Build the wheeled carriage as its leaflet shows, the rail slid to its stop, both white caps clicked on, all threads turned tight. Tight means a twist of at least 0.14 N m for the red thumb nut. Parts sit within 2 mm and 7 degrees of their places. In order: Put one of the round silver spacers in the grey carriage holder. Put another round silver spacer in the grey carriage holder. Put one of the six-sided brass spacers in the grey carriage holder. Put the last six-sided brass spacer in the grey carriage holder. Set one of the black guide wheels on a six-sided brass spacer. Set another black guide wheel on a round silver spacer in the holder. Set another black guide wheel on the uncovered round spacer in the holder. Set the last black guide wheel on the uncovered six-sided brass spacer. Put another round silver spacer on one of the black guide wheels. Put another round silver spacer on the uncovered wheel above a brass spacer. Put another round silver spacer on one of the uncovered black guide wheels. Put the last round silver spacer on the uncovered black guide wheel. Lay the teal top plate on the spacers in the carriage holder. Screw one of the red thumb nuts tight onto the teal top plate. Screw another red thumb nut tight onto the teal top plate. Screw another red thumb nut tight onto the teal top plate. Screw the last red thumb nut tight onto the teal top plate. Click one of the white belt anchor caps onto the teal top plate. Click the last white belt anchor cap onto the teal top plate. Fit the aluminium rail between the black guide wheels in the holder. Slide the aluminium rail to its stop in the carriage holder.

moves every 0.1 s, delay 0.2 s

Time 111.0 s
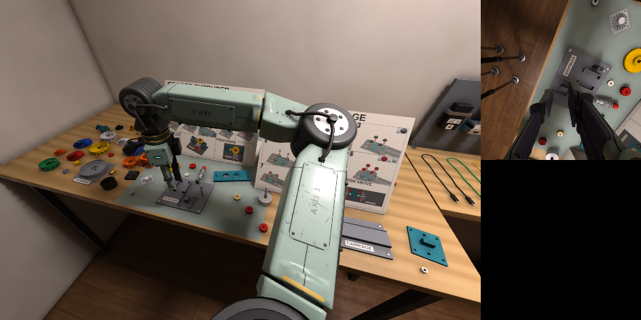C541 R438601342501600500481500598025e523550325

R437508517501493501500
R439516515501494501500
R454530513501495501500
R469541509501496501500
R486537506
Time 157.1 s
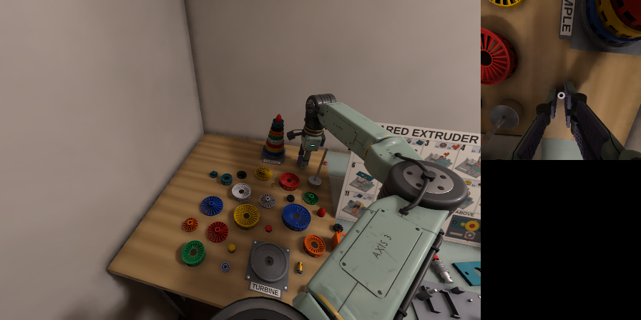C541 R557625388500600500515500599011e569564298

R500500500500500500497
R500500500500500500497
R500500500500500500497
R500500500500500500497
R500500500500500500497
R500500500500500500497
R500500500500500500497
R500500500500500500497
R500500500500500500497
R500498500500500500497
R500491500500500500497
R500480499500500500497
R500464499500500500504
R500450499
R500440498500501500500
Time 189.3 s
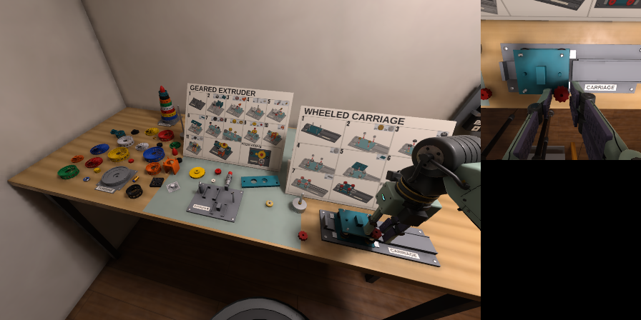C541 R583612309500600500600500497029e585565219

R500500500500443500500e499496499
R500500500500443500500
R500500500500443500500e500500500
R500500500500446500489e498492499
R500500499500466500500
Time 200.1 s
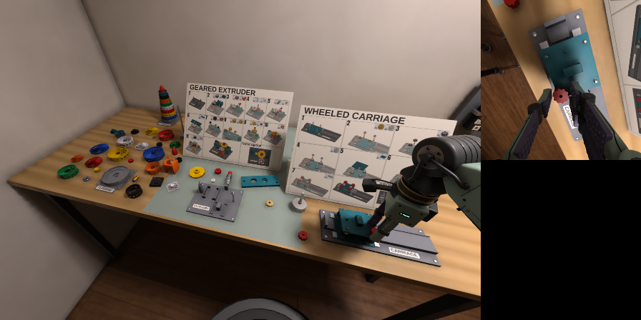C541 R583612309500600500540500592029e585564220

R500500500500522500500e498491498
R500500500500544500500
R500500500500554500500
R500500500500557500495
R500500500500557500500
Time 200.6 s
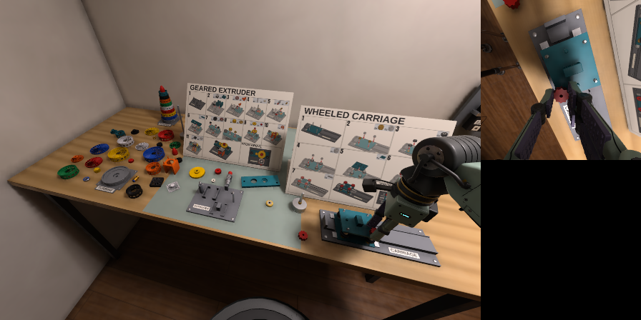C541 R583612309500600500572500569022e584561219

R500500500500556500500
R500500499500558500500
R500500499500557500500
R500500499499558500500e495485500
R500500499499556500500e499497501
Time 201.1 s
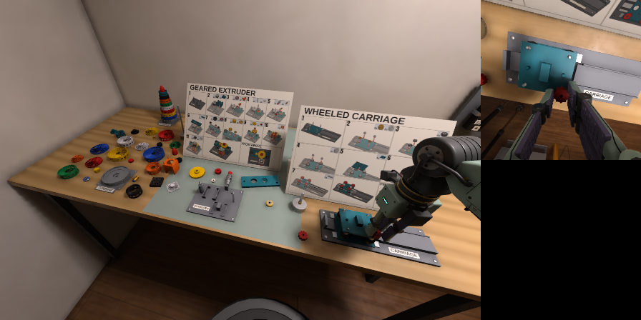C541 R583612309500600501597500475022e581552218

R500500499499557500500
R499500499500556500500e502505501
R499500499500556500500
R499500499500557501500e499498500
R499500499500557501500e500500501
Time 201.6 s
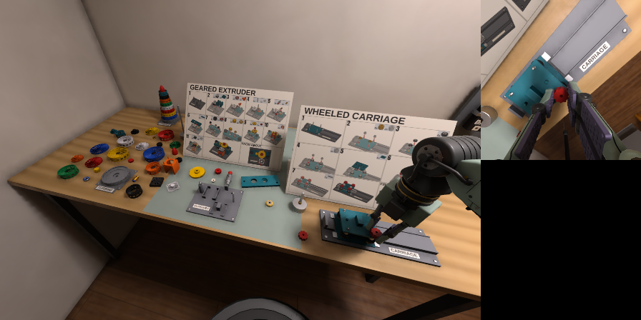C541 R583612309501600501532500405022e581551218

R499500499500556501500e500500500
R499500499500557501500e502505501
R499500499500558501500e501503501
R499500500500557501500
R499500500500553501500
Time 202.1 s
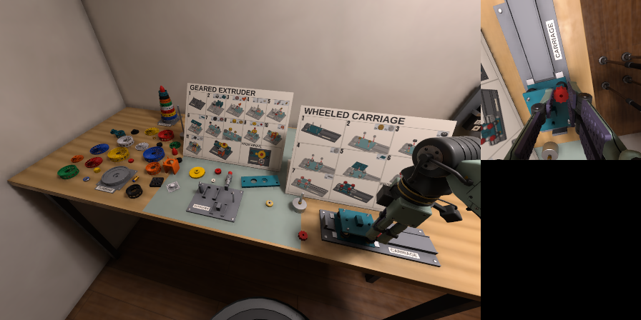C541 R583612309500600500436501423022e581551218

R499500500499534500500
R499500500499513500500
hold
hold
R499500500500499501510
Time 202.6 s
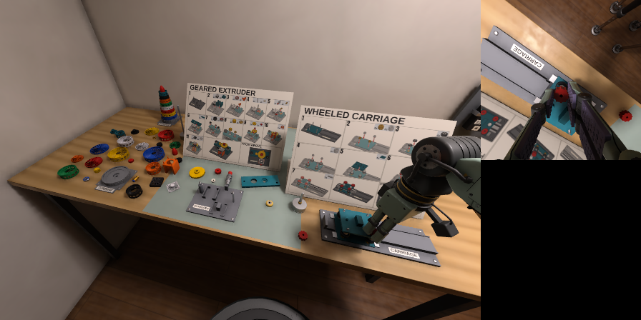C541 R583612309501600500407501464022e579546218

R499500500500494501507
R499500500500476500500
R500500500500456500500
R500500500500446500500
R500500500500443500500e508523500
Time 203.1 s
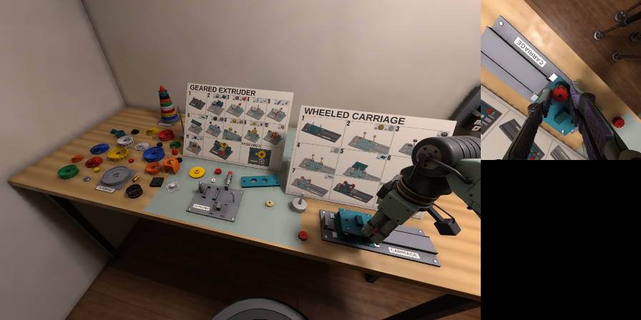C541 R583612308500600500422500437029e580549218

R500500500500443500500
R500500501500443500500
R500500500500443500500
R500500500500442500500
R500501500500443500500
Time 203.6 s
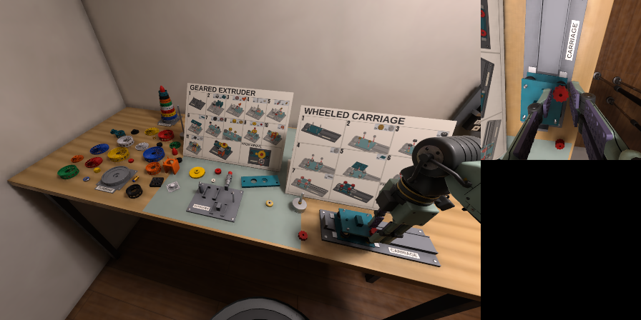C541 R583612309500600500512500401029e584559219

R500500500500444500500
R500500500500442500500
R500500500500442500500e501504501
R500501500500443500500e500499501
R500500500500444500500
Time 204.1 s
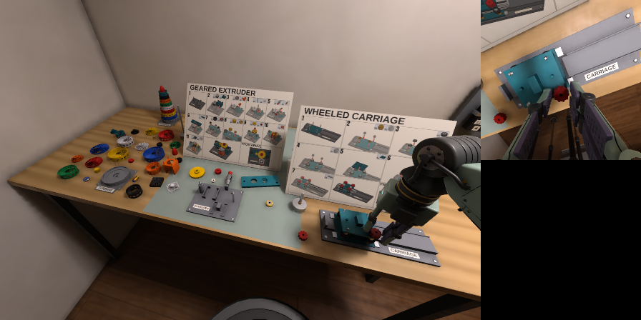C541 R583612309500600500591500458029e585565219

R500500500500443500500
R500500500501442500500e499498499
R500500500500443500500e499495498
R500499499500444500500
R500500501500443500500e500500500
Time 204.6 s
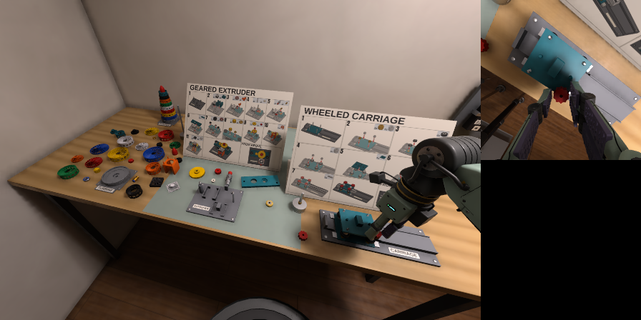C541 R583612308500600500584500554029e585565219

R500501500500447500489e498492499
R500500500500466500500
R500499500500491500500
R500500500500521500500
R500500500500544500500
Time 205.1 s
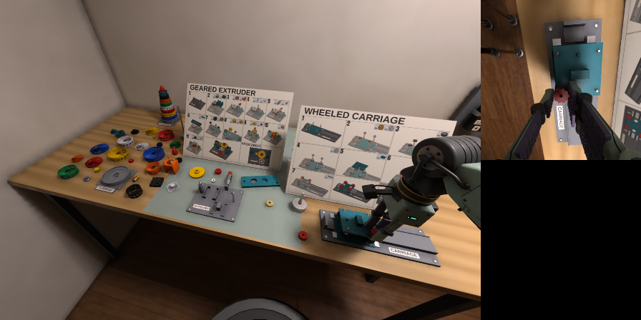C541 R583612309500600500531500595023e585564219

R500500500500554500495
R500500500500556500500
R500500500500557500500
R500500499500557500500
R500500499500556500500
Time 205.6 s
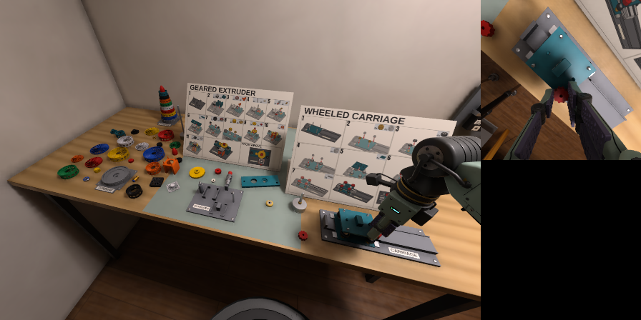C541 R583612309500600500594500535022e583557218

R500500499500557500500
R500500499499557500500e497490501
R500500499499558500500e500499501
R499500499499557501500e500499501
R499500499500557501500e501503501
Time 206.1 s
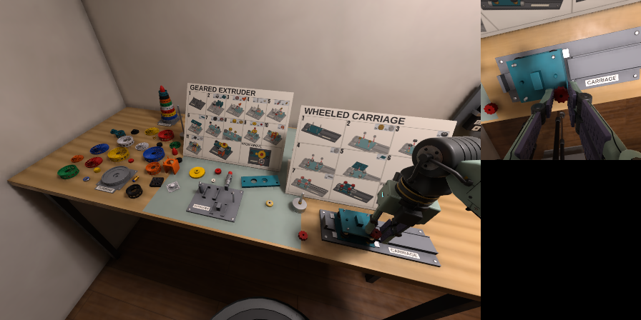C541 R583612309500600500580500439022e581551218

R499500499500556500500
R499500499500556500500e500500500
R499500499500557501500e500501499
R499500499500557501500e500501501
R499500500500556501500e501503500
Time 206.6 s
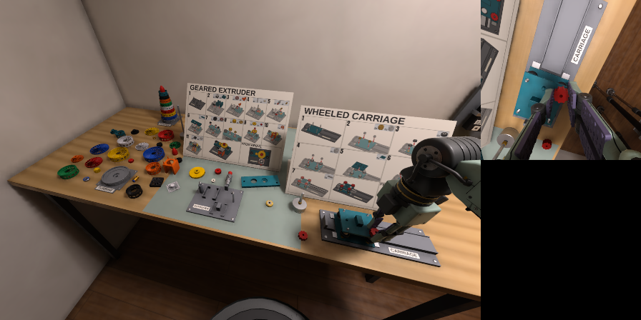C541 R583612309501600501491501400022e581551218

R499500500499557501500e500499501
R499500500500556501500
R499500500500553500500
R499499500500535500500
hold
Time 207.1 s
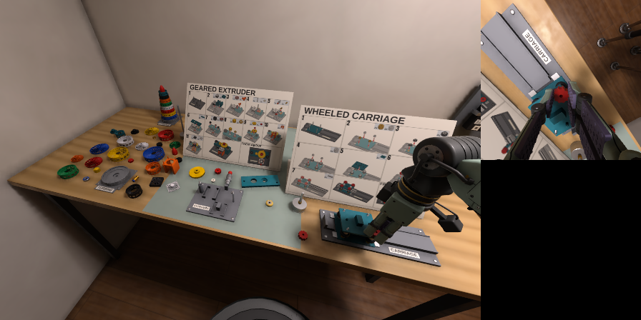C541 R583612309500600500412501453022e579547218

R499499500500502500500
hold
hold
R499500500500499501510
R499500500500494501507
R499500500500476500500
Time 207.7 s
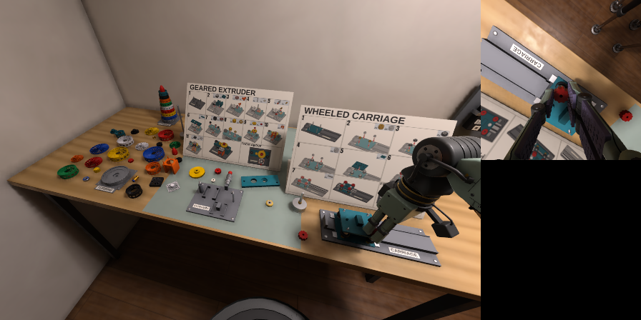C541 R583612309501600500407501464022e579545218

R500500500500456499500e507518500
R500500501500446500500
R500500501500444500500
R500500500500442500500
R500500500500443500500
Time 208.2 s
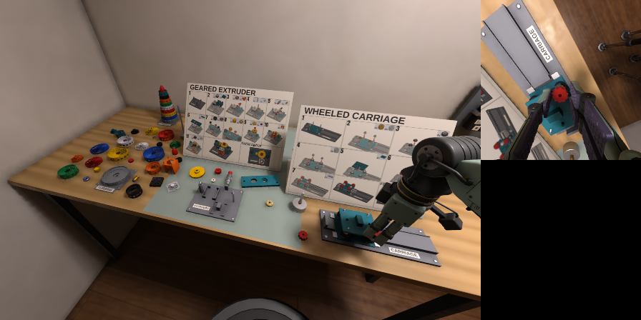C541 R583612309500600500445500417029e582553218

R500500500500444500500
R500500500500444499500
R500500500500443499500
R500501500500442500500
R501500500500442500500
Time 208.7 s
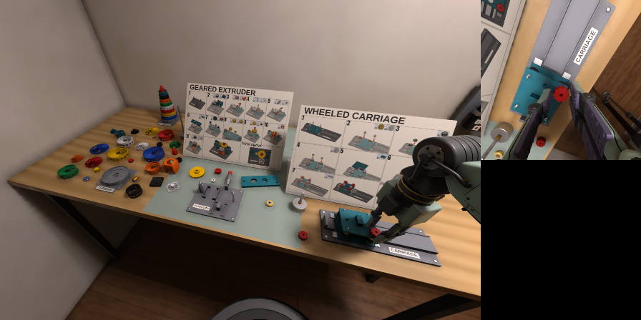C541 R583612309500600500541500409029e584561219

R500500500500443500500
R500500500500443500500e500499500
R500500500500443500500
R500500500500443500500
R500501500500443500500e500501500
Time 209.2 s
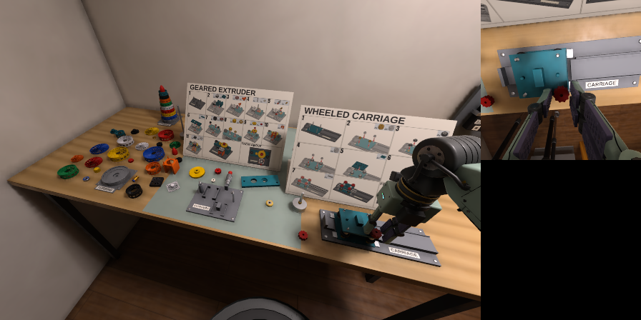C541 R583612309500600500599500486029e585564219

R500500500500443500500e499495499
R500499499500444499500
R500500500500444500500e501504500
R500501501500446500486e499495499
R500500500500465500500
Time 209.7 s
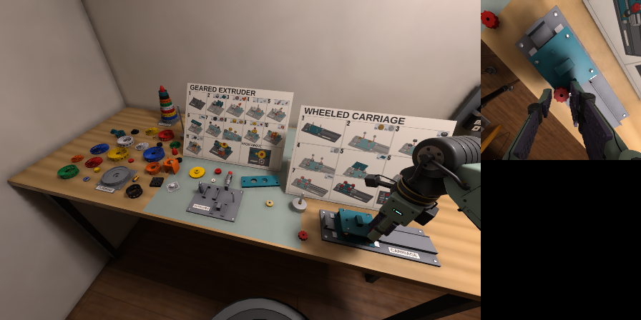C541 R583612309500600500565500576029e585566219

R500499500500491500500
R500500500500524500500
R500500500500548500500
R500500500500561500500
R500500500500562500490
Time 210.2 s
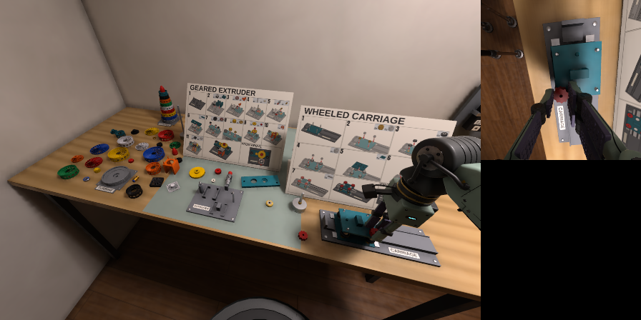C541 R583612309500600500551500586022e584562219

R500500499500561500500
R500500499500563500500e492476498
R500500499500563500500
R500500499500562500500e496489500
R500500499500561501500e500500501
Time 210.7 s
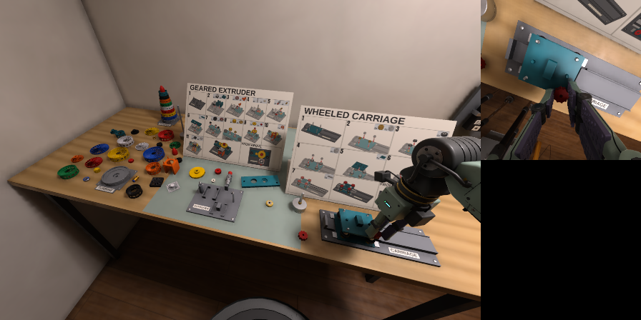C541 R583612309500600500600500494022e581551218

R499500499500562501500e500499501
R499500499500562501500e500501500
R499500499500563501500e499497500
R499500499500563501500e501503500
R499500499500563501500e500500501
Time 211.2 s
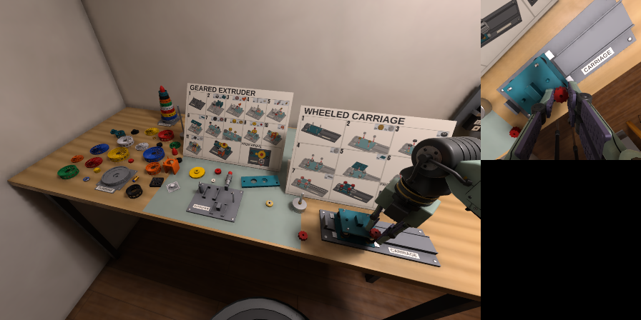C541 R583612309500600500540500409022e581550218

R499500500500561501500e501503501
R499500500500560501500e500500500
R499500500500552500500
R499500500500543500500
R499499500500532501500e497492501
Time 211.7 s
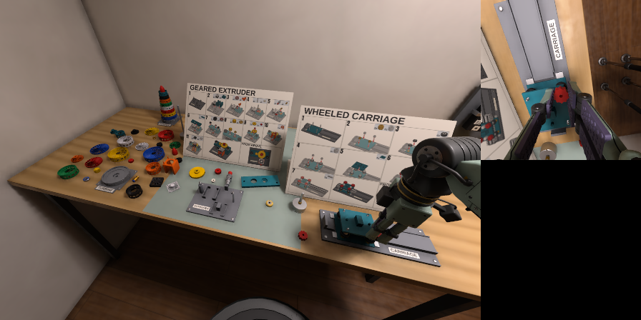C541 R583613309500600500438500421022e580549218

R499499500500525501500
R499499500500518500500
R499499500500513500500
R499499500500507501500
hold
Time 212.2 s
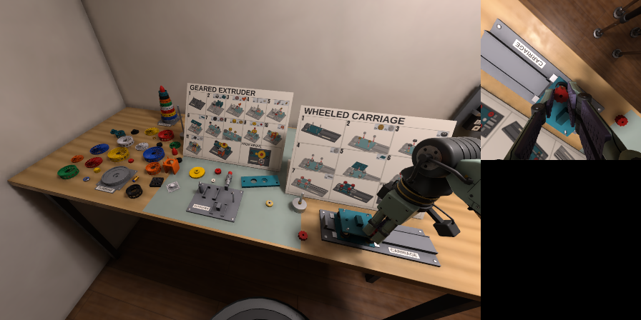C541 R583613309501600500408501460022e579546218

R499499500500500500500
hold
R499499500500500500510
R499500500500499500507
R500500500500494500500
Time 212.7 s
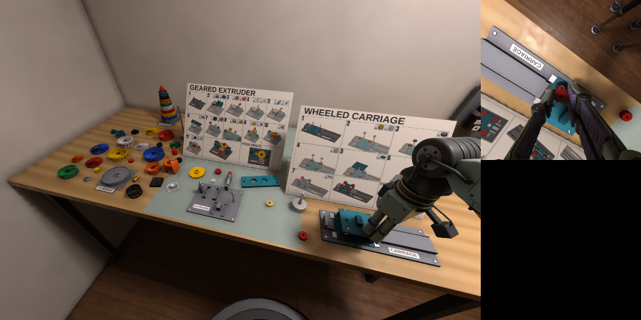C541 R583613308500600500407500464024e579545218

R500501500500477500500
R500500501500459500500
R500500500500449500500
R501500500500448500500
R500500500500447500500e507520501
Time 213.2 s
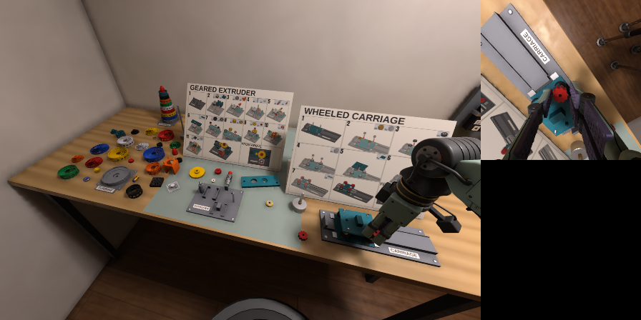C541 R583613309500600500434500425029e581550218

R500500500500447500500
R500500500500448500500
R500500500500448500500
R500500500500447499500
R500500500500451499486
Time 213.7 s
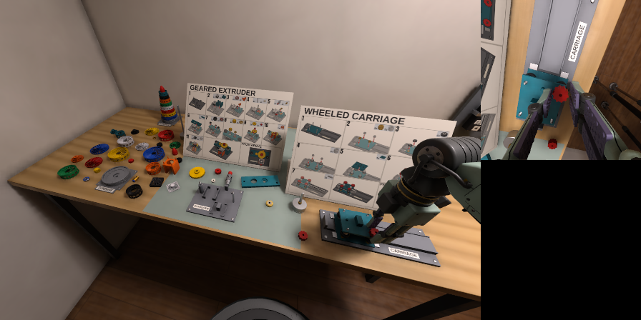C541 R583613309500600500521500402029e584559218

R500501500500468500500
R500500500500493500500
R500500500500520500500
R500500500500540500500
R500500500500550500500e497489499
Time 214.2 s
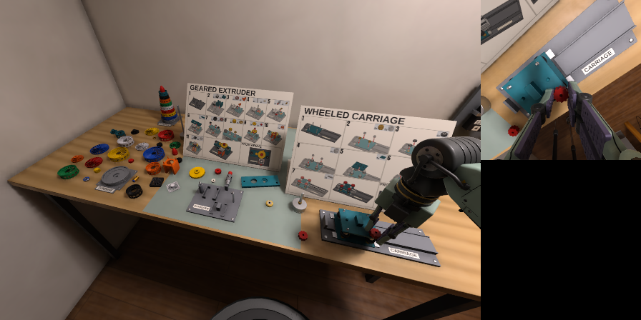C541 R583613309500600500554500416022e584561219

R500500500500551500500
R500500500500551501490
R500500500500551501500
R500500500500552500500
R500500499500550500500
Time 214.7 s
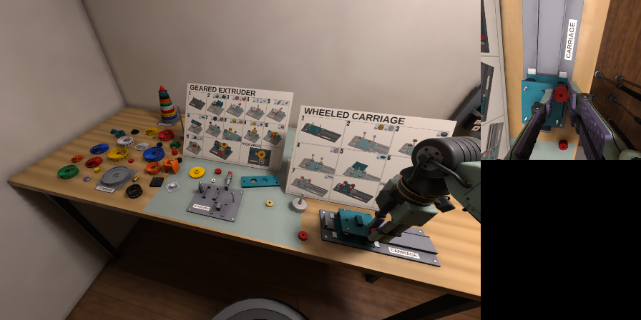C541 R583613309500600500468500405022e582554218

R499500500500543500500
R499500500500535500500
R499500500499527501500e498493502
R499500499499521501500
R499500499500516500500
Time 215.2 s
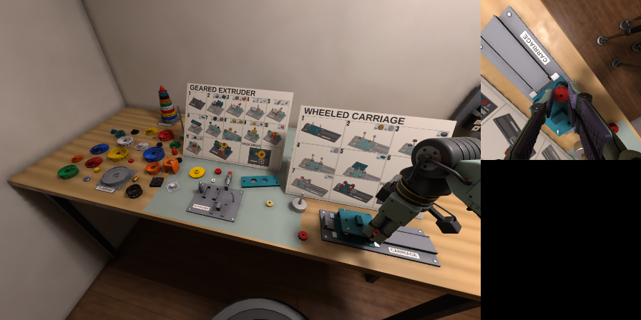C541 R583613309500600500415501448022e580547218

R499500500500512500500
R499500500500507500500
hold
hold
R499500500500501501510
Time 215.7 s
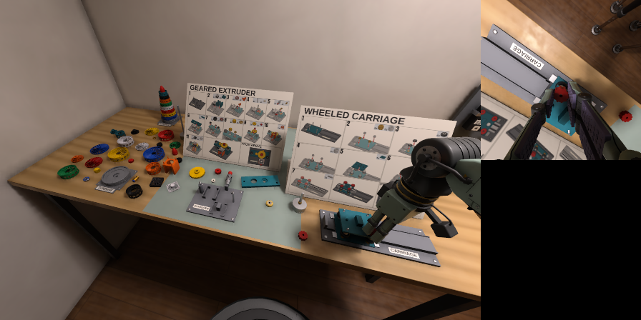C541 R583613309501600500407501463022e579546218

R499500500500500501508
R500500500500500500500
hold
R500498500500500500506
R500491500500499500500
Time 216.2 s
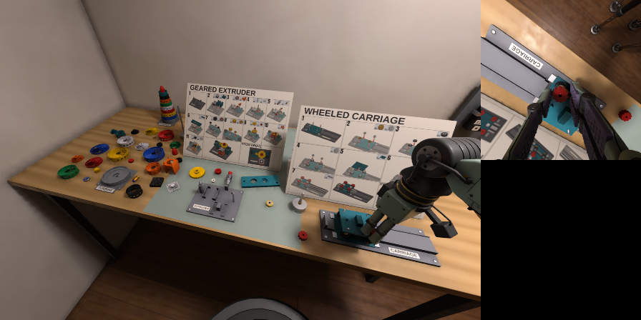C541 R583613309500600500407500464030e579546218

R498483501500497500500e502505500
R488477508500488500500e507511508
R475475516500478500500e508507517
R465481522500470500500e507501525
R461490524500466500500e507501530
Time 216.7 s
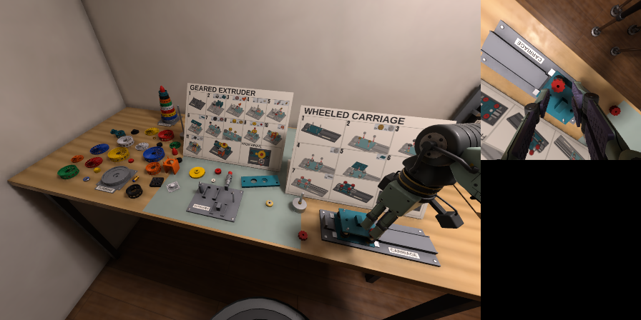C541 R578604312500600501414500449036e581548221

R462497524500465500500e507504532
R464499523500464500500e507506533
R467500521500465500500
R468500520500465500500
R470500519500465500500
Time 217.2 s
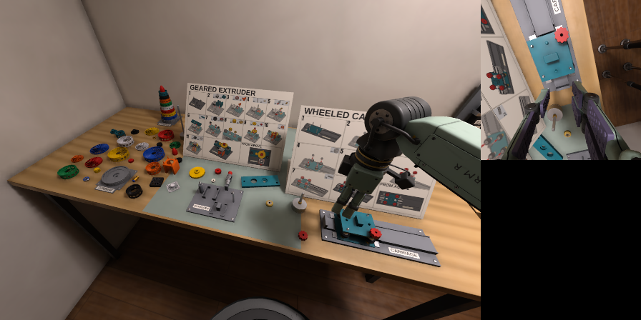C541 R559601323500600500460500409036e584549237

R470500519500464500500
R471500519500465501500
R472501518500466501500e498502529
R473501517500465500500
R474500516500465500500
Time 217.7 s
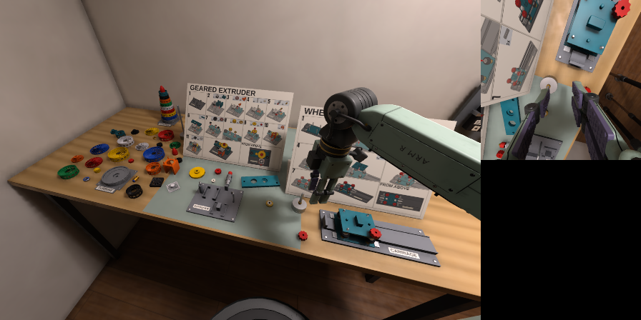C541 R544601333500600500521500402036e584552253

R473499517501465500500
R473500517501465500500
R474500516500465500500
R474500516500465501500
R474500517500465501500
